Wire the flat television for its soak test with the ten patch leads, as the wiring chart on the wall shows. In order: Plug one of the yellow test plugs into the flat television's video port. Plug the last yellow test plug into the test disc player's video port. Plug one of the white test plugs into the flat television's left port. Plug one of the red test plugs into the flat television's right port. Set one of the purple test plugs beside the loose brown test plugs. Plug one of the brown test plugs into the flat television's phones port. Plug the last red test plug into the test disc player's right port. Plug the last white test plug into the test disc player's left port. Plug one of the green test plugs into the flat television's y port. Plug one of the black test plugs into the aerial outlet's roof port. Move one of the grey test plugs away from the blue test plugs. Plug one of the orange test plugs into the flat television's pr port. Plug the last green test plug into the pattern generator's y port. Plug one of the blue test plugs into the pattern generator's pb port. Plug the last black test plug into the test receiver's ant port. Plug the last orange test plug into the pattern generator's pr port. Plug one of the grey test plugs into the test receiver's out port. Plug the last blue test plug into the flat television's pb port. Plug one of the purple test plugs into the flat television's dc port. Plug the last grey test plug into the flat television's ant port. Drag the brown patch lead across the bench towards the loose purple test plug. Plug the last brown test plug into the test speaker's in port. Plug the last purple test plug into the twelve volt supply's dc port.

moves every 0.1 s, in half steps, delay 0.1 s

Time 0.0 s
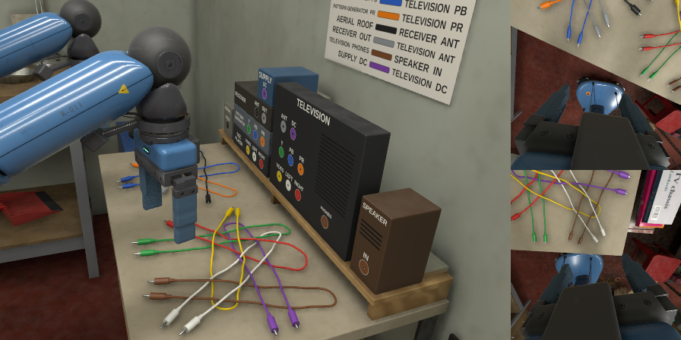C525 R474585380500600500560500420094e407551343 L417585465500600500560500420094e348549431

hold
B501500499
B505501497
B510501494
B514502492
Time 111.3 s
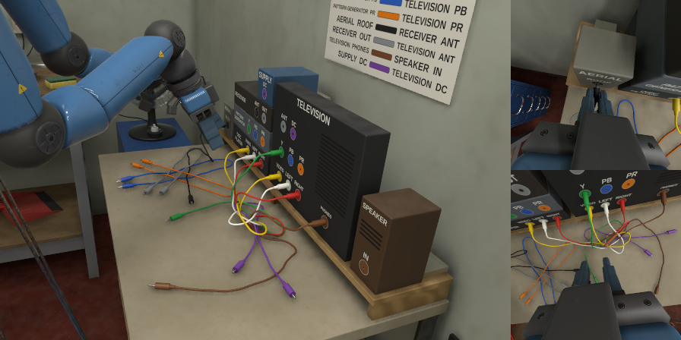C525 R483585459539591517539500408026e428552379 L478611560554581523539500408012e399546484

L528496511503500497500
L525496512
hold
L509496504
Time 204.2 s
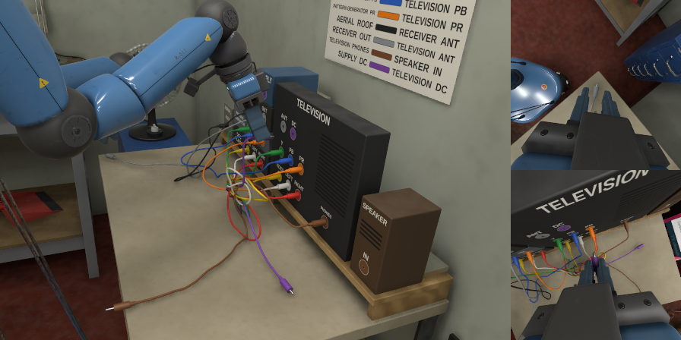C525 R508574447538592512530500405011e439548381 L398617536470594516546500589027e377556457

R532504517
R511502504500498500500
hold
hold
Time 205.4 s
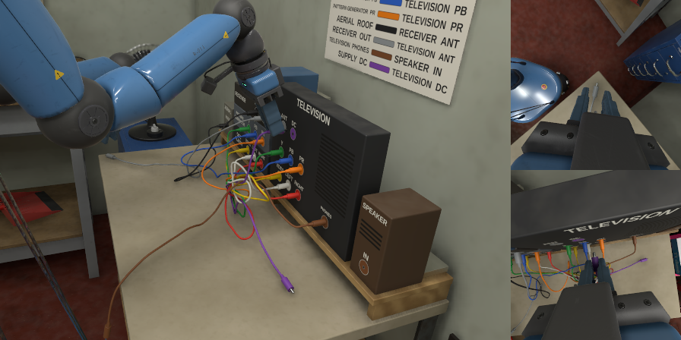C525 R514574451538591516539500408011e443546384 L398617536470594515546500589027e377556457

hold
hold
hold
hold
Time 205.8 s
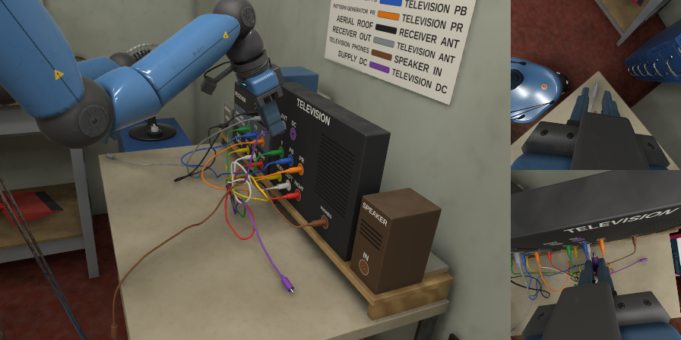C525 R514574451538591516539500408011e443546384 L398617536470594515546500589027e377556457

hold
hold
hold
hold
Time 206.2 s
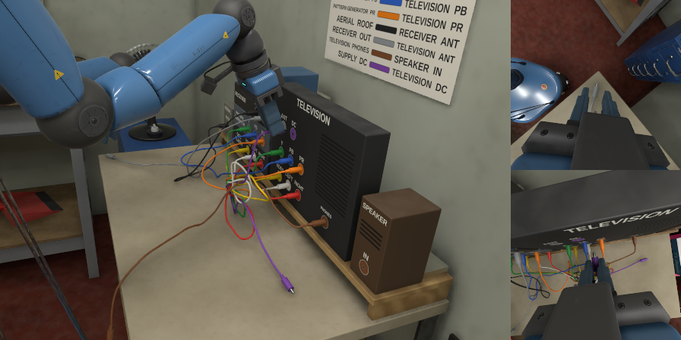C525 R514573451538591516539500408011e443546384 L398617536470594516546500589027e377556457

hold
hold
hold
hold
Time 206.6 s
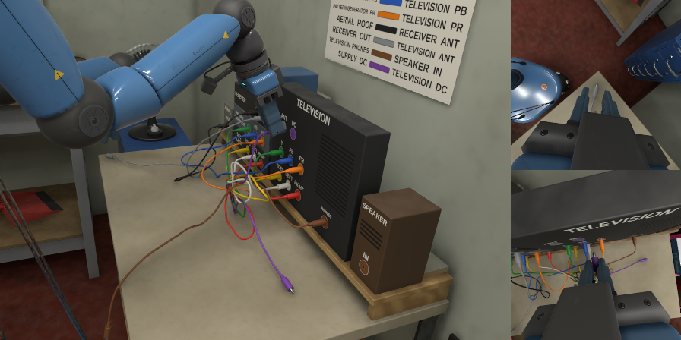C525 R514574451538591516539500408011e443546384 L398617536470594515546500589027e377556457

hold
hold
hold
hold
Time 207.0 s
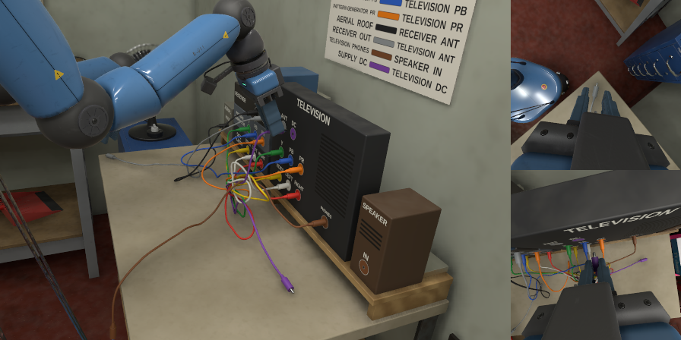C525 R514573451538591516539500408011e443546384 L398617536470594515546500589027e377556457

hold
hold
hold
hold
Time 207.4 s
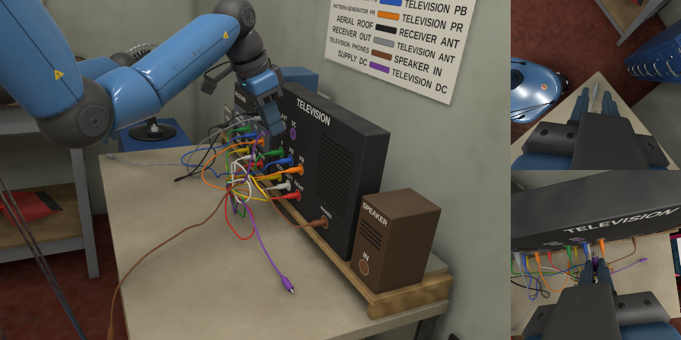C525 R514574451538591516539500408011e443546384 L398617536470594515546500589027e377556457

hold
hold
hold
hold
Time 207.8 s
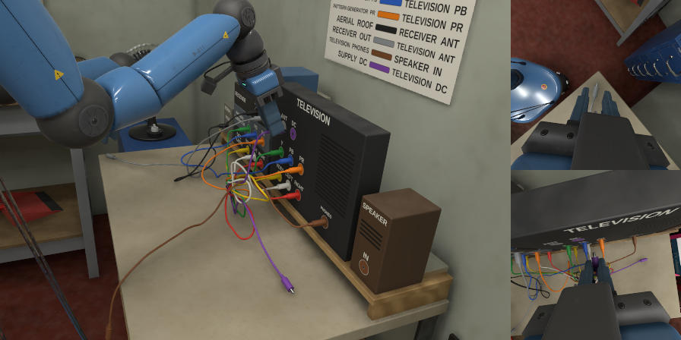C525 R514574451538591516539500408011e443546384 L398617536470594515546500589027e377556457

hold
hold
hold
hold
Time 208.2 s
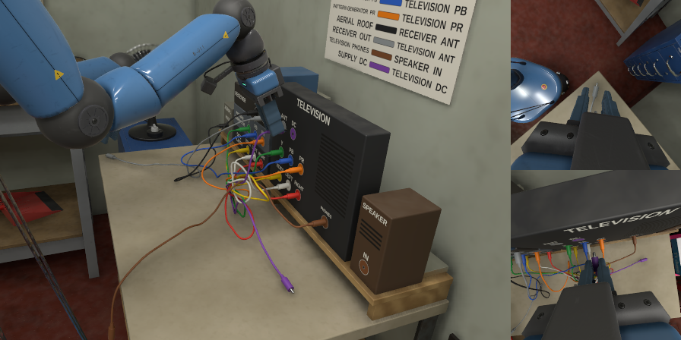C525 R514574451538591516539500408011e443546384 L398617536470594515546500589027e377556457

hold
hold
hold
hold
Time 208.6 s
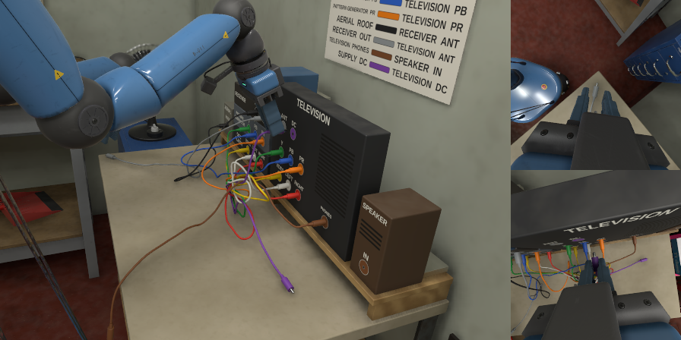C525 R514574451538591516539500408011e443546384 L398617536470594515546500589027e377556457

R502510516499500502500
R504520534499500504500
R506522539499500504500
R510520536500500504500
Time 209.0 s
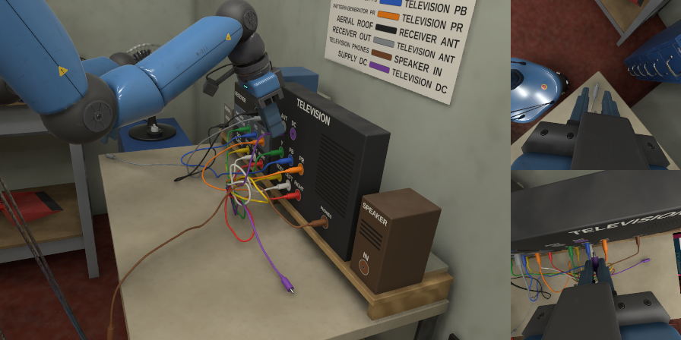C525 R515576455536592515539500408011e445545387 L398617536470594516546500589027e377556457

R515512527
R518502515
R517498506501500496500
R514498503503500493500
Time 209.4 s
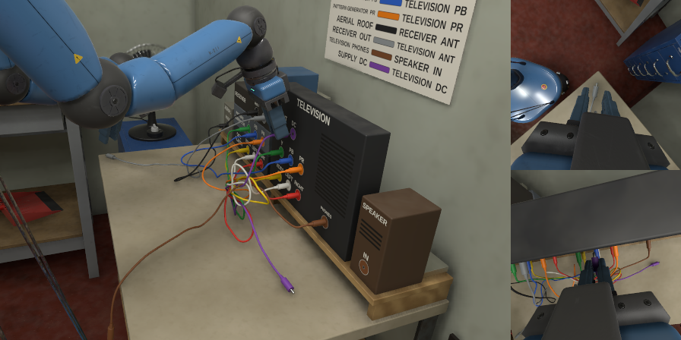C525 R518579461534593515539500408011e448541391 L398617536470594515546500589027e377556457

R513498505504500491500
R517496506504500491500
R524496509504500491500
R528494511
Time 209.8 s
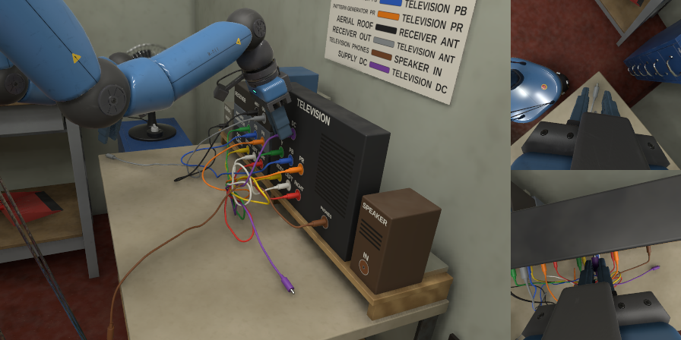C525 R519579461538591516539500408011e448541391 L397617536470594516546500589027e377556457

R526494510
R521494508504500495500
R511494504
R504496501504500495500
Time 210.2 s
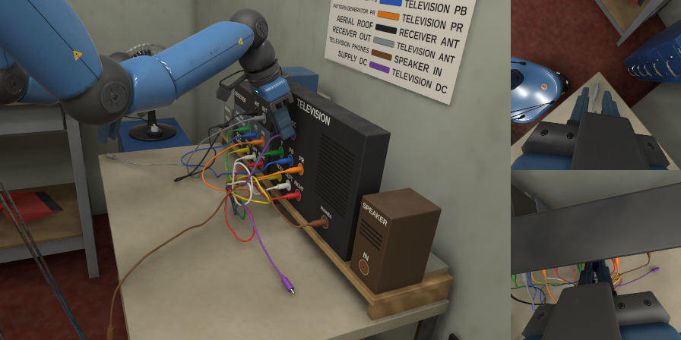C525 R521579462538591516539500408011e449540392 L397617536470594516546500589027e377556457

R502496501
hold
hold
R504498501501500498510 L502514501505502508500
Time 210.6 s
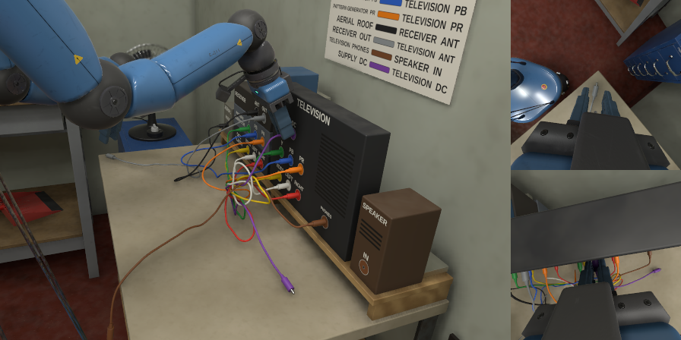C525 R521579462539590517539500408011e448542391 L398617536470594515546500589027e377556457

L506530502512502520500
L507542503515502527500
L506548500515504527500
L504542500512502520500
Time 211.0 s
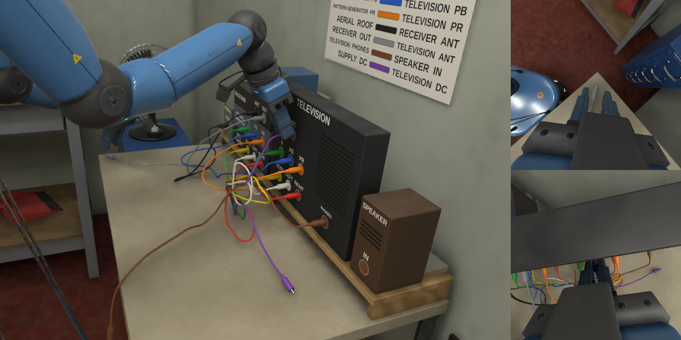C525 R521579462540590517539500408014e448541391 L398623536458588522547500588027e379556458

L502530501506500511500
L500514500
R496494499 L498504499500502500473
R482480491
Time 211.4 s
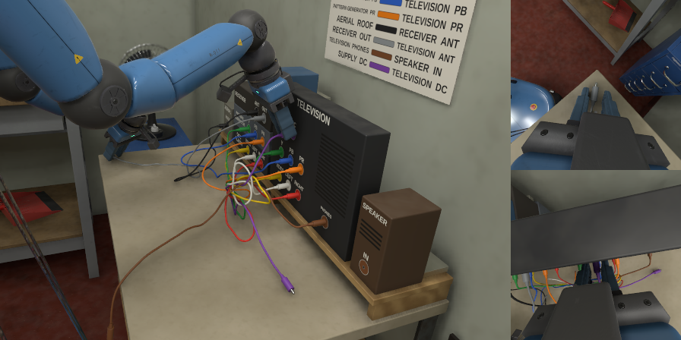C525 R521579462540590517539500408021e448541391 L399630536450582528548500588027e382555461

R463466484500500500508 L500500500500500500500
R439470470
R422484457499496502500
R420516446496492505500
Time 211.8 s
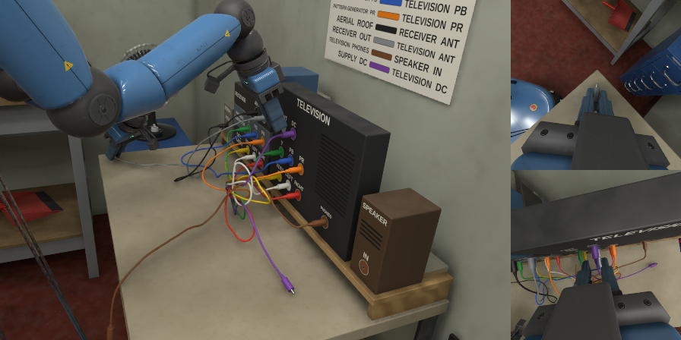C525 R513573458540590518539500408021e443545388 L399630536450582528549500587012e382555461

R425548439495488509500
R428562436496488509500
R430564437496488509500 L501496498499500497500
R430562437495488509500 L501476498494500489500
